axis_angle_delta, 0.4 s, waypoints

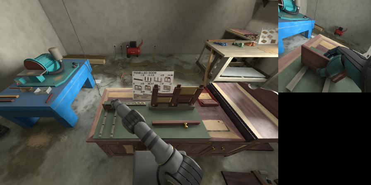R 573 421 72, 0 42 -91, 100 1 0, 30, tips 13 18 104, 20 60 105, 5 60 105. Base. Head 0 45. Camera 21 160 806, 71 0 -71, 0 -100 0

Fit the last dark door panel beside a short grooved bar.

position: 0.0 0.0 -0.1; rotation: 0.53 -0.71 -0.46 0.1; gripper: 1.2; thumb: 0.1 1.3 -0.2; index: -0.1 -0.8 -0.2; middle: -0.2 -0.8 -0.3
base: 0.0 0.0 0.0
